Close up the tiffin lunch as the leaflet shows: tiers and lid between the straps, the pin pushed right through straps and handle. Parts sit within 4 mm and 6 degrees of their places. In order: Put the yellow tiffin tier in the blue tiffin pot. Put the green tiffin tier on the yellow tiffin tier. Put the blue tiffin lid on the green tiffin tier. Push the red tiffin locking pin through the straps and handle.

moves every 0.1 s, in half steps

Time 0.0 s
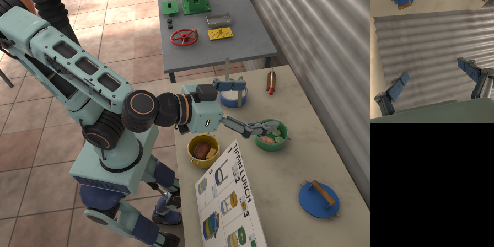C551 R530622357590533529467507594138e398567381

hold
B498501505
B493503518
B486506535
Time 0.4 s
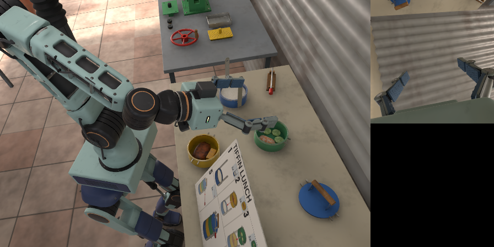C551 R529622362589533532464507593138e397566381

B480509549
B475511560
B473512565
B473512566
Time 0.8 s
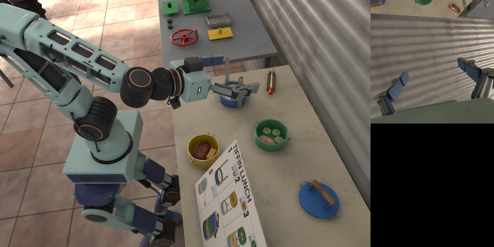C551 R520622390582533547448507585138e387566384

B476510559
B480508549
B486506534
B494503517
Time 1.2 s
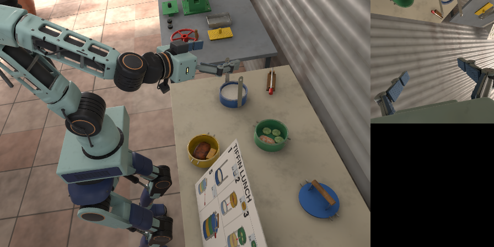C551 R510622408575533558437507577138e378567385

hold
hold
hold
hold
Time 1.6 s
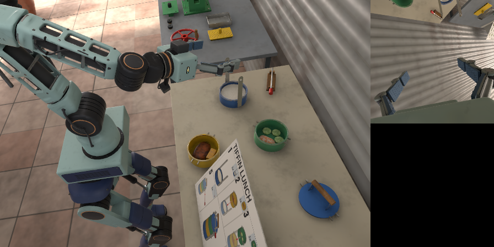C551 R511622408575533558437507577138e378567385

hold
hold
R499504502
R497514508499498504500
R494532516496494509500
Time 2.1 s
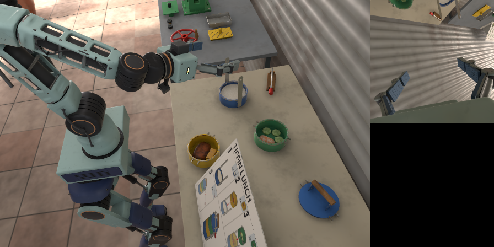C551 R510624409573535559436506577138e379566385

R492550523494490516500e524494489
R485572533490486522500e534492485
R477588538487484527500e544490488
R468604541483480532500e553488492
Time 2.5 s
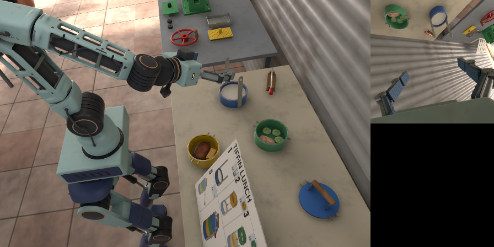C551 R506641417559552562427499569138e386565383

R458616542478478536500e561490495
R447626539473476537500e568492502
R435634533467472538500e574492511
R425634522463472538500e577496522
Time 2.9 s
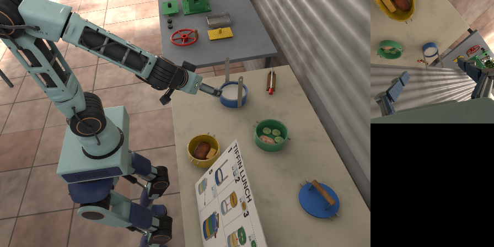C551 R494669425529577557417490555138e401563383

R419632506457470536500e577498532
R419622492453468531500
R420614475449466529500
R429602462446466524500e562512566
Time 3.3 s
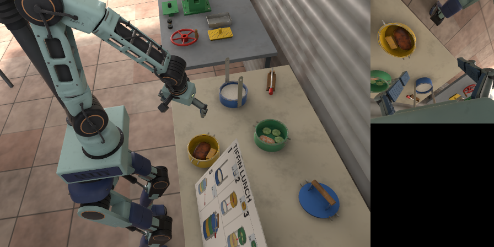C551 R476695422498596528408487538138e417563392

R440586453446466517500e550516577
R453570447445464511500e540520584
R471554442448464506500e527524585
R486542442450462500500e516526588
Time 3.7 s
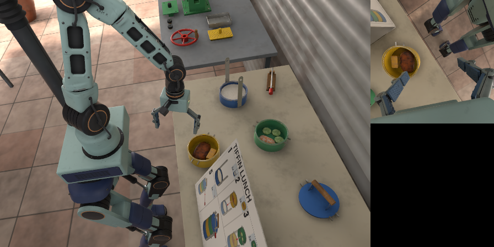C551 R468710410488598486402491516138e426567410

R497530447452462497500
R509518458458464494500
R518510466462466492500
R522504474468468491500
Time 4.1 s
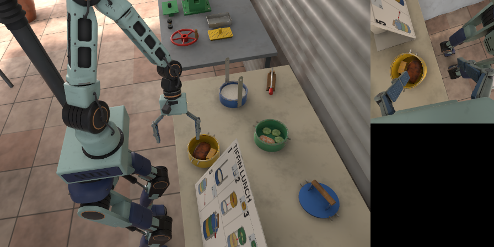C551 R470713401501590456400497491138e426573427

R524500482472472491500e481526554
R522498488478476493500e483522544
R519496493483480493500e483518537
R514496497487486494500e485514526
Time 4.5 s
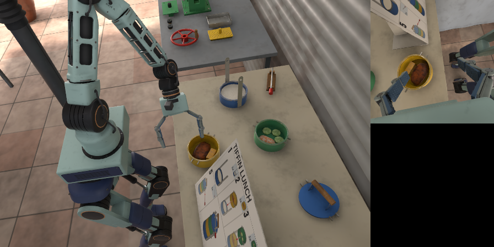C551 R475713399514581444403499475138e422578437

R508498498493492496500
hold
hold
R501502498500500500460
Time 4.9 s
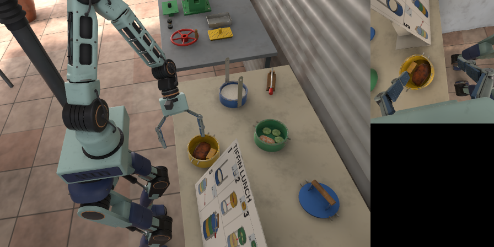C551 R476712399517580443404500472138e421579439

R501502498498498499460
R504504498498498499460
R504506498498498499460
R505508496497496501460
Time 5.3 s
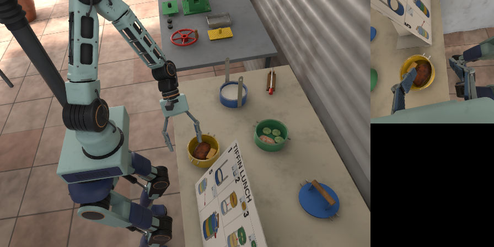C551 R477713398518579442404500471093e421581441

R504510493496496499460
R507510493497496498460
R506510494497496498460
R506510494497496498471
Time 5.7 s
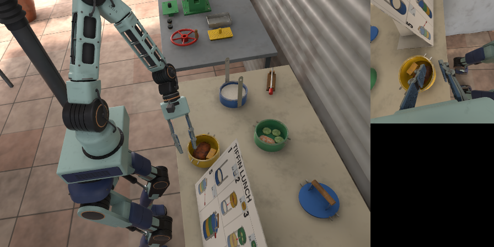C551 R478716397521577440405500468035e422584445

R506510494497496498500
R506512494497496498500
R505516496498496499500
R502520497
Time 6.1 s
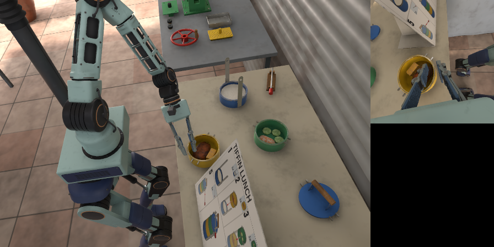C551 R479719396523576439406501465028e422588450

R501524498
R500524500
R500522500
R500516500
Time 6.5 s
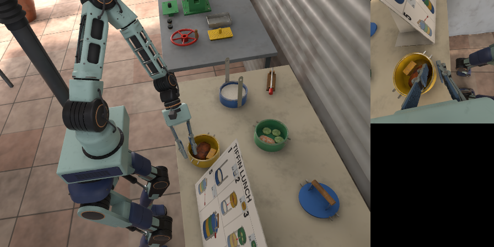C551 R479724395523576439406501465028e424593454

R500508500
R500504500
hold
R500500500498500499500
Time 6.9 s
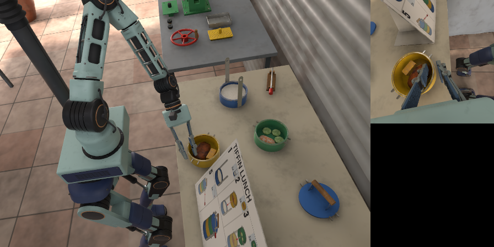C551 R479725395523576439406501465028e424594455

R500500500498500499472
hold
hold
hold
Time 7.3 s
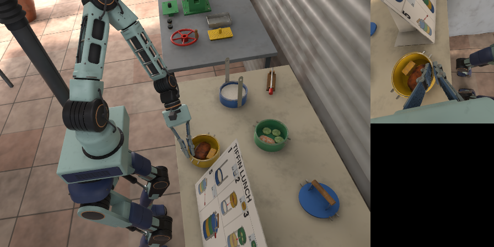C551 R479725395524575439406501465007e424595456

hold
hold
hold
hold
R500492500
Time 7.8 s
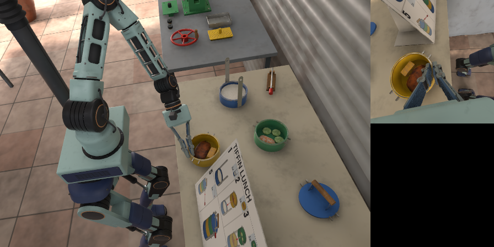C551 R479725395523575439406500465006e424595455

R501484503
R503472507501498498500
R508460513501496498500
R517444526500492500500
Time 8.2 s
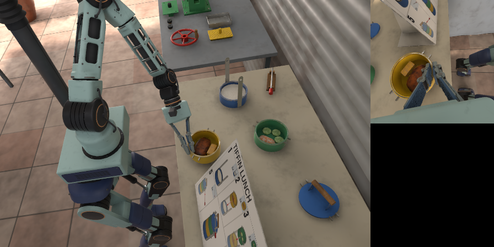C551 R480719397524576440407501463006e422589451

R523432537498488499500
R532426550499484497500
R539424557499482497500
R542424564498480499500
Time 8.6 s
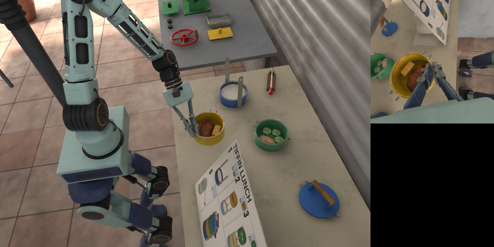C551 R487703407531576443412501453006e415578439

R542424564498480499500
R544422568501480498500
R543422565501480498500
R542422567499478497500
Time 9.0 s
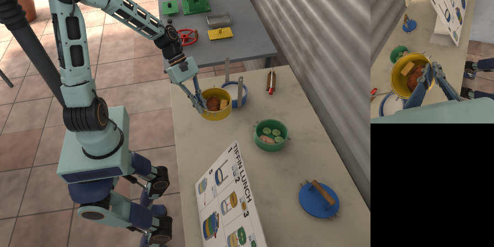C551 R496686421538576448420500441006e413572428

R544424568499478497500
R544430571499480497500
R546436572501480498500
R548452576501478498500
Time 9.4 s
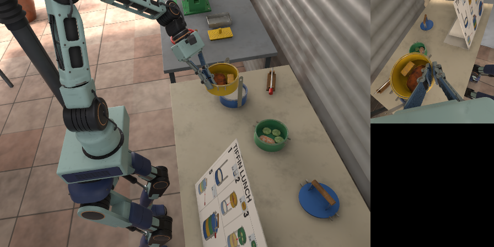C551 R505671436546576454430499429006e413570425

R551468578501480498500
R554488584499480497500
R556500588501478496500
R557508591502478497500
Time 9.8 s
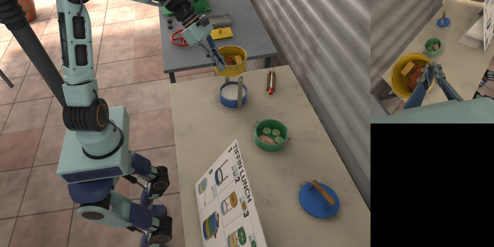C551 R517667454553575461441499419006e417575434

R557512591504478498500
R557514591504480498500
R553514586502480497500
R547512574502482497500
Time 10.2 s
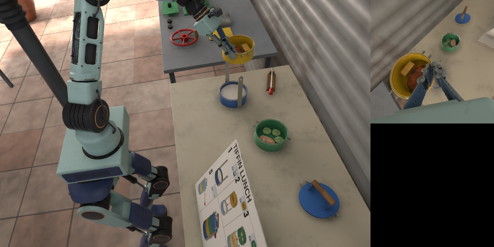C551 R530671474558576469454499411006e425584444

R537508561504486498500
R525504541504490498500
R517502526503494499500
R507500512
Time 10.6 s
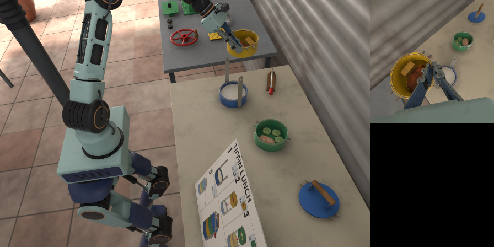C551 R536672483560576474461499408006e430590449

R502498504501498498500
hold
hold
hold
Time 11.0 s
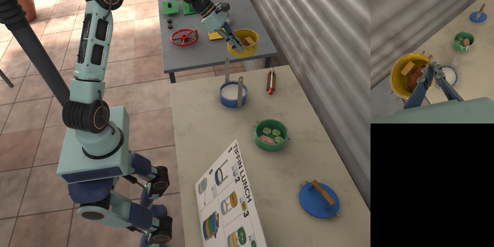C551 R536673484560575474462499408006e430590449

R499498497503500499500
hold
R496496495
R492498487501502498500
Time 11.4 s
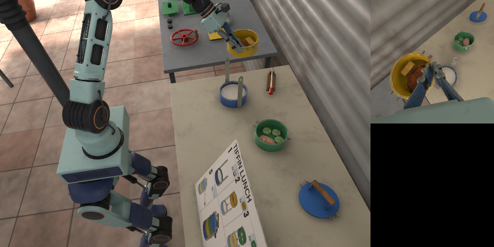C551 R536672483560576475462500408006e430589448

R483498472
R473496453500502500500
R463496437500504500500
R460500427500504500500
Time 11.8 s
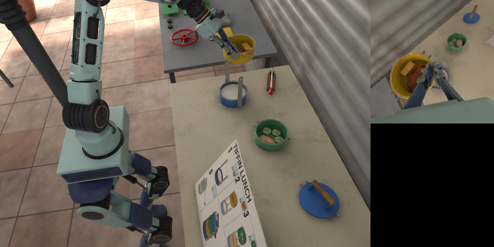C551 R529672472560575474460500408006e425583443

R460504430497504501500
R469508446
R480514465
R489518481500502500500
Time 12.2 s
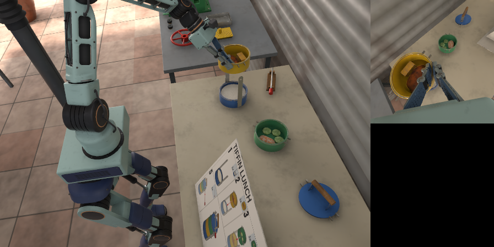C551 R524675461560575472459499409006e420578437

R494518494
R498516499
R498512499
R498508499
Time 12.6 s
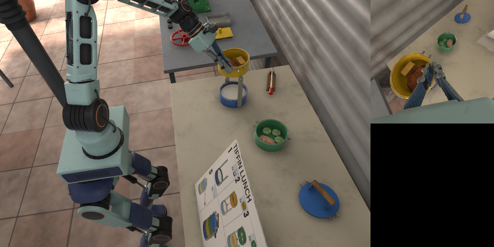C551 R523679461559575471459498409006e420579439

hold
R499500502
hold
R500498500
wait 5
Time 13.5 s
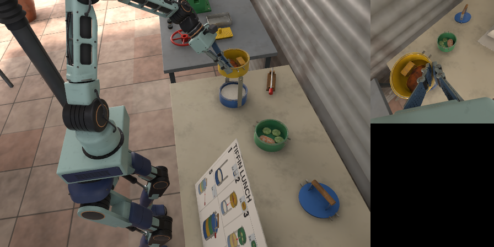C551 R523679461559575472459498409006e420579439

R500504500
R500512500
R498524499
R498534499
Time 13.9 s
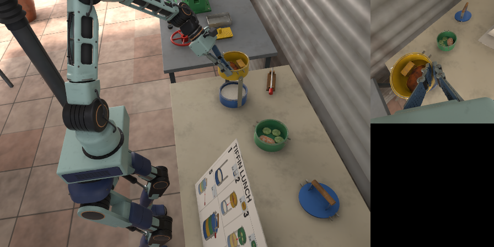C551 R523683461559575471459498409006e420580441

R500544500
R500550500
R500552500
R497554498
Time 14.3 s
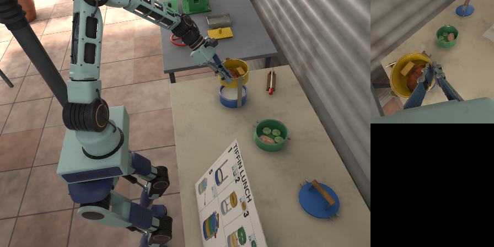C551 R524694461560575472458498409006e421585447

R498554499
R498554499
R498550499
R498546499
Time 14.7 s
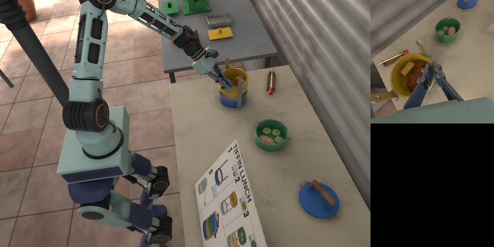C551 R524706460560575472459498409006e423592454

R497534501
R497526501
R497514501
R498506499
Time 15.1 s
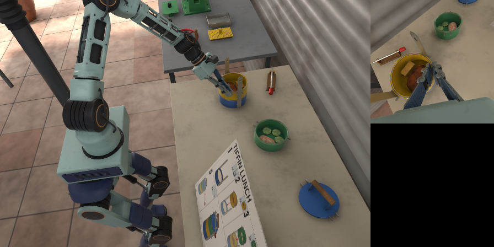C551 R524711461560575472459498409006e424596457

hold
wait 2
R499500502
R499502502
R500502500
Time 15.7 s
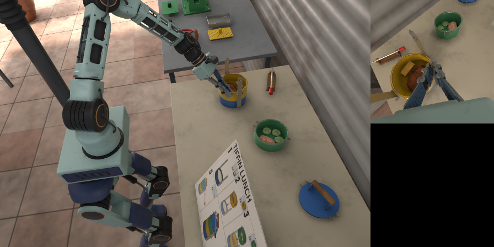C551 R523712461560575472459498409006e424597457

R500502500
hold
hold
R500498500
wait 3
R500500500500500500517
hold
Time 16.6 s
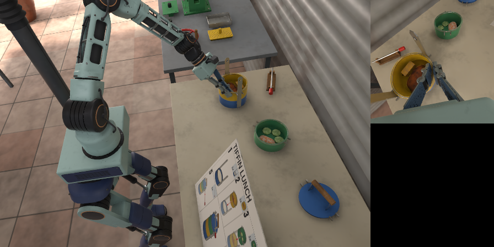C551 R524712461559575471459498409010e424597457

hold
hold
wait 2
R500498500
R500494500
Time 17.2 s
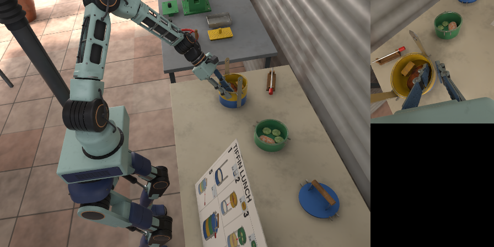C551 R523712461560575472459498409023e424597457

R497484501
R494468501
R492456497500500500504
R489454483500496500500
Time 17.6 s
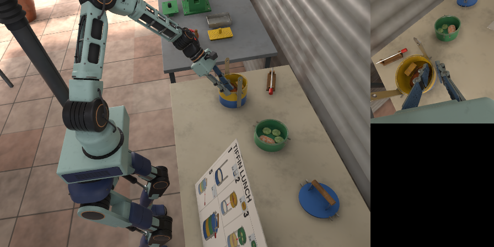C551 R522705460560575472459499409024e422592454

R490458462500492500500
R491470438500490500500
R495484422500486500500
R505498410500482500500
